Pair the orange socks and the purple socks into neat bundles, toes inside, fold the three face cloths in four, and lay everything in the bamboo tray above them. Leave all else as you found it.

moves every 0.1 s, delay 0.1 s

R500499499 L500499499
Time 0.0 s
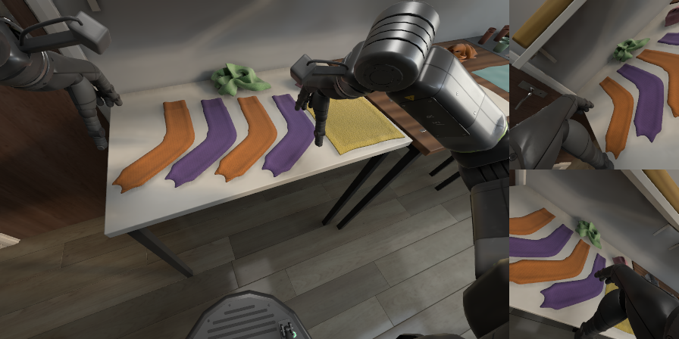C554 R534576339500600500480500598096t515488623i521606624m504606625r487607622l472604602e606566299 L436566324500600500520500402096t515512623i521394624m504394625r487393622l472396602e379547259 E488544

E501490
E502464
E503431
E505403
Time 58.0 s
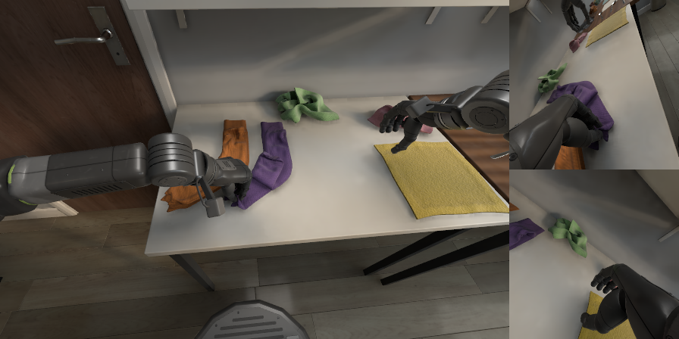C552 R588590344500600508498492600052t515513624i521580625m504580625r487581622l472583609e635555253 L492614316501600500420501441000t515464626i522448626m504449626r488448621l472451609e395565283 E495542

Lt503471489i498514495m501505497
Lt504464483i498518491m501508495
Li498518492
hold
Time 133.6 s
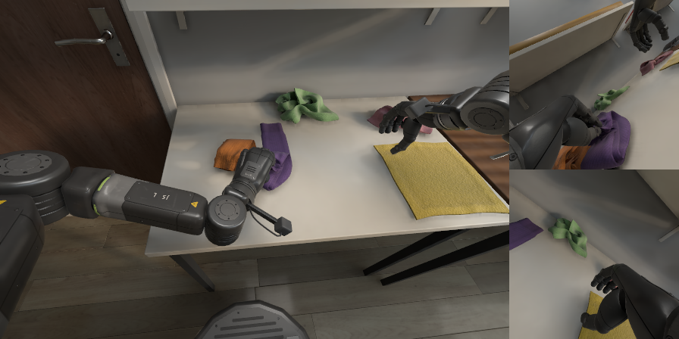C552 R587590345500600508498492600052t515513624i521580625m504580625r487581622l472583609e634555253 L512606335525574562472567431000t515457624i522447627m503450626r487453621l472451609e415570293 E495542

hold
hold
hold
hold
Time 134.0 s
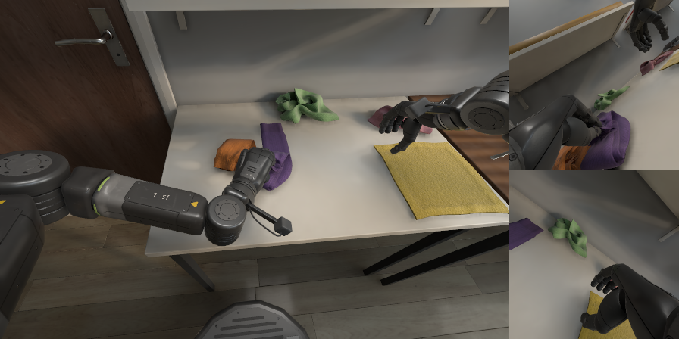C552 R587590345500600508498492600052t515513624i521580625m504580625r487581622l472583609e634555253 L512606335525574562472567431000t515457624i522447627m503450626r487453621l472451609e415570293 E495542

hold
hold
hold
hold
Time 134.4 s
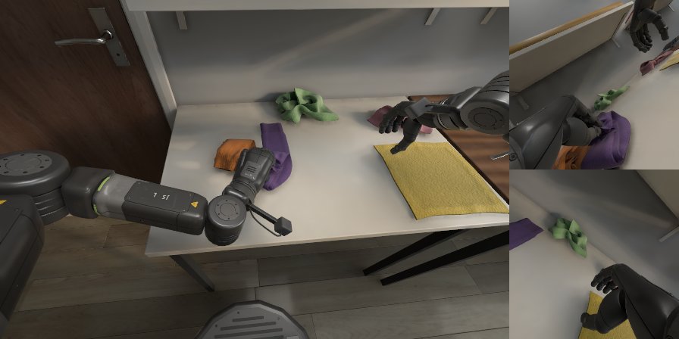C552 R587590345500600508498492600052t515513624i521580625m504580625r487581622l472583609e634555253 L512606335525574562472567431000t515457624i522447627m503450626r487453621l472451609e415570293 E495542

hold
hold
L498498496501500500500t504471486i497521491l500499500
L497497493t503482491i498513494m501502497r500495501l499495500
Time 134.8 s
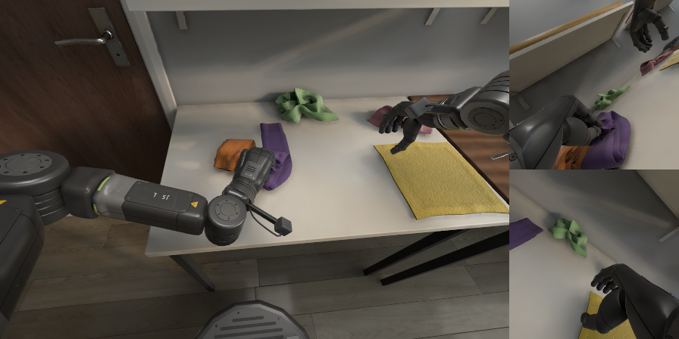C552 R587590345500600508498492600052t515513624i521580625m504580625r487581622l472583609e634555253 L511606335525574562472567431000t515457624i522447627m503450626r487453621l472451609e415570293 E495542

L496497491501500499500t501501498i499498499m501492500r499486501l499489501
L496497491t501514500i499490499m501486501r499484500l500485500
L496498491501500500500t501516501i499490499m501488500r501488500
L497499491t500515501i499490499r501493500
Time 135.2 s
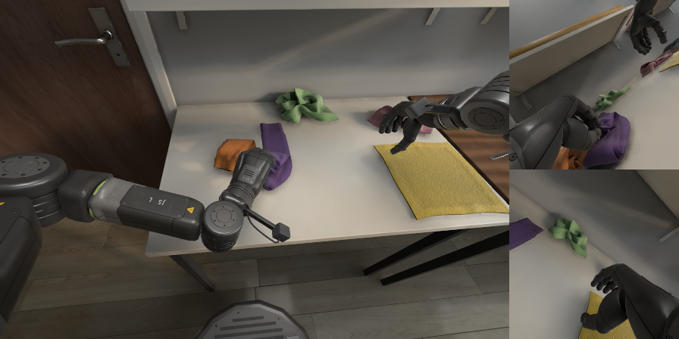C552 R587590345500600508498492600052t515513624i521580625m504580625r487581622l472583609e634555253 L510605332525573563473568432013t515466624i521439626m504437626r487438622l472437610e413571292 E495542

L496499491t500506500i500496499l501496500
L496499491t500501500i500499500e499500500
L496498491t500499500e499499500
L497498492m500501500
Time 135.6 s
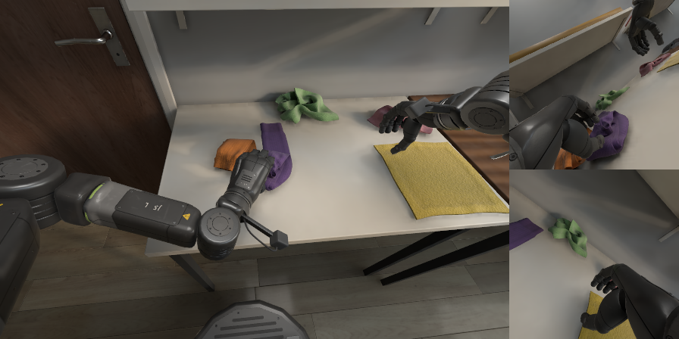C552 R587590344500600508498492600052t515513624i521580625m504580625r487581622l472583609e634555253 L509605328525573564472568432023t515472624i521435625m504435625r487435622l473433610e413571292 E495542

L498498494t500499500
hold
hold
hold
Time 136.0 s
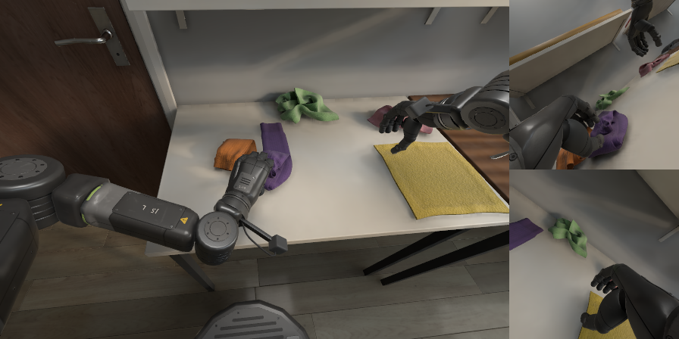C552 R588590344500600508498492600052t515513624i521580625m504580625r487581622l472583609e634555253 L509605327525573564472568432021t515471624i521435625m504436625r487435622l473433610e412571292 E495542

hold
L500488501498498500500
L502478504495495501500e509485508
L504474507494494502500e513480510
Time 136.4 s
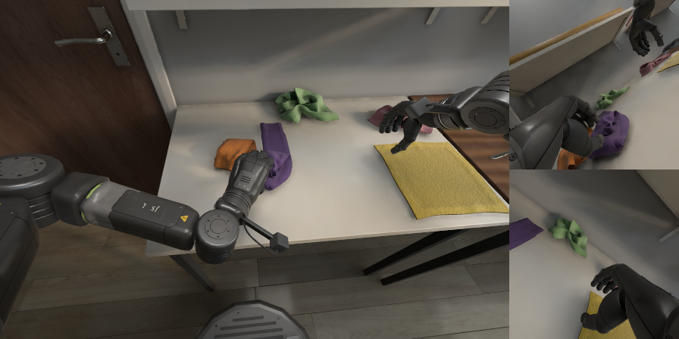C552 R588590344500600508498492600052t515513624i521580625m504580625r487581622l472583609e635555253 L509601328523575562474566430021t515471624i521435625m504436625r487434622l473433610e414569293 E495542

L505479509493494502500
L505486515492494502500
L507493522490493502500
L509497530489493503500e519489508
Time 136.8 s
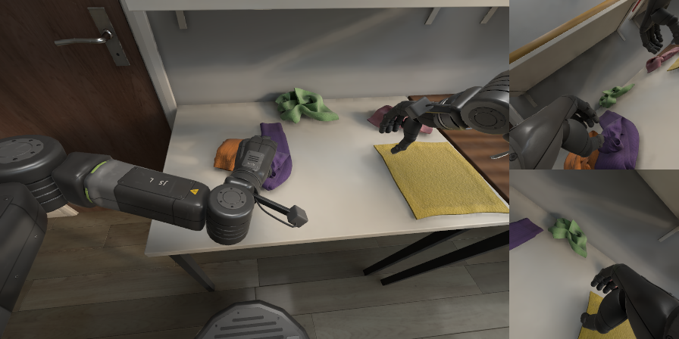C552 R588590345500600508498492600052t515513624i521580625m504580625r487581622l472583609e634555253 L511596334516582555478557421021t515471624i521435625m504436625r487434622l473433610e419564296 E495542

L510499536489494503500e521488508
L511498542489494503500e523488508
L510499545488494502500e525491507
L509499546488493502500e527492506
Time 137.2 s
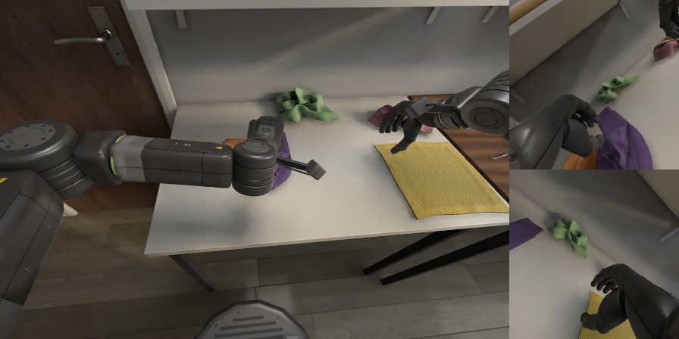C552 R587590344500600508498492600052t515513624i521580625m504580625r487581622l472583609e634555253 L515596349508591542484542411021t515471624i521435625m504436625r487434622l473433610e428559299 E495542

L507500545488493502500e529493505
L504502541488493501500e529495504
L501505537488494501500e528497503
L499510534489494501500e529500502
